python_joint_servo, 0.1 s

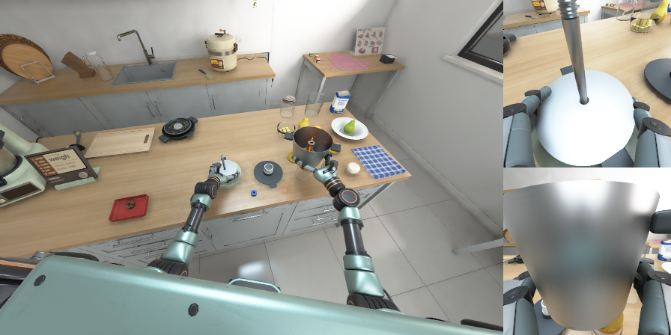R joints 4 7 89 91 -27 6, 650 -173 227, 89 45 0, 45 -89 0, 126, tips 0 -75 145, 12 69 147, -12 66 147. L joints 5 0 79 9 -26 73, 638 222 54, 85 -7 -52, -14 -98 -10, 116, tips 0 68 147, 12 -60 148, -12 -70 146. Torso joints 929. Base. Head 8 52. Camera 130 10 763, 61 9 -79, 14 -99 0
right.servo_j([0.068, 0.114, 1.553, 1.590, -0.472, 0.104])
right.gripper.move(0.126)
right.move_thumb(0.000, -0.075, 0.145)
right.move_index(0.012, 0.069, 0.147)
right.move_middle(-0.012, 0.066, 0.147)
left.servo_j([0.080, 0.001, 1.386, 0.155, -0.451, 1.271])
left.gripper.move(0.116)
left.move_thumb(0.000, 0.068, 0.147)
left.move_index(0.012, -0.060, 0.148)
left.move_middle(-0.012, -0.070, 0.146)
torso.move(0.929)
base.move(0.000, 0.000, 0.000)
head.move(0.140, 0.907)

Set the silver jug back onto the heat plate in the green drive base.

right.servo_j([0.067, 0.115, 1.555, 1.594, -0.471, 0.103])
right.gripper.move(0.111)
right.move_thumb(0.000, -0.029, 0.151)
right.move_index(0.012, 0.021, 0.150)
right.move_middle(-0.012, 0.040, 0.150)
left.servo_j([0.082, -0.007, 1.380, 0.129, -0.446, 1.293])
left.gripper.move(0.101)
left.move_thumb(0.000, 0.059, 0.149)
left.move_index(0.012, -0.053, 0.148)
left.move_middle(-0.012, -0.057, 0.149)
